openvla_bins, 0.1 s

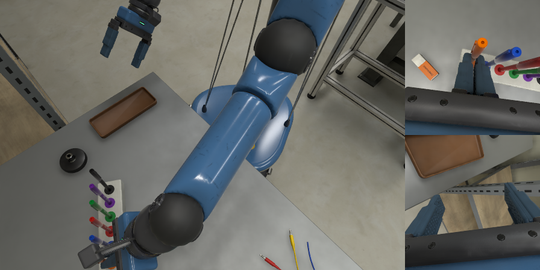R -225 -216 749, -45 86 25, -57 -6 -82, 94. L -175 233 507, -62 52 58, -26 -84 48, 7. Camera 651, 0 -50 -87

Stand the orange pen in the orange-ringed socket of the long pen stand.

128 128 128 128 128 128 255 128 128 128 128 128 128 57
